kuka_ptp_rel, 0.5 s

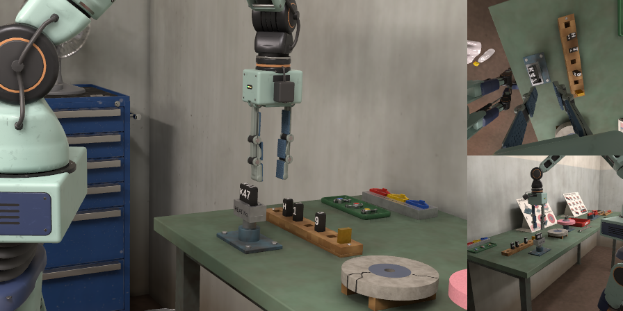R joints -11 38 39 101 -30 52 -52, 415 316 1001, 0 -1 -100, 91 42 0, 41. Torso joints 434. Base. Camera 257 -1061 1287, 6 98 -19, 100 -6 3

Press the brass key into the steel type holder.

PTP_REL {A1 3.13, A2 11.42, A3 -2.21, A4 -17.13, A5 -2.95, A6 5.83, A7 -9.88}
SET_torso({t1 -0.9})
